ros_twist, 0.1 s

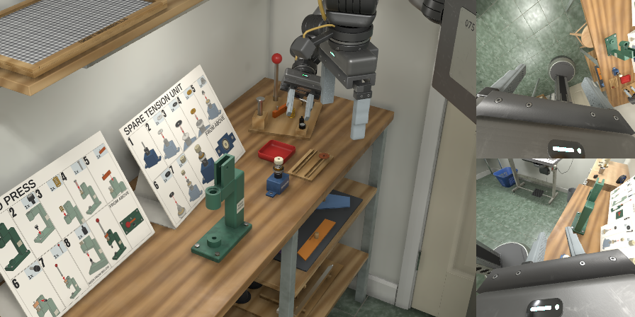R 388 -380 244, 40 80 -45, 91 -31 27, 38. L 577 262 617, 0 0 -100, 0 -100 0, 110. Camera 1035 1192 1189, -25 -80 -54, -96 29 0

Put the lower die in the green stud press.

right_twist: {linear: {x: -0.061, y: -0.152, z: -0.172}, angular: {x: 0.28, y: 0.35, z: -0.89}}
right_gripper: {position: 0.038}
left_twist: {linear: {x: 0.000, y: -0.003, z: 0.000}, angular: {x: 0.00, y: 0.00, z: 0.00}}
left_gripper: {position: 0.110}
